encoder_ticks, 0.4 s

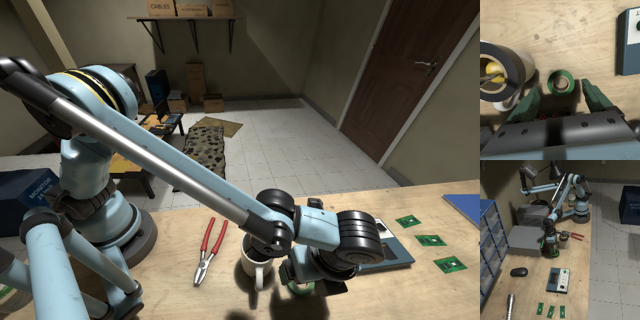R joints 60 39 122 7 93 67, 250 -384 61, 8 11 -99, 80 -60 0, 82. Camera 61 -380 477, 55 55 -63, 71 -71 0
2733,2486,3435,2129,3106,2808,82

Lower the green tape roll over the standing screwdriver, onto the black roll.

2732,2533,3495,2129,3106,2808,82
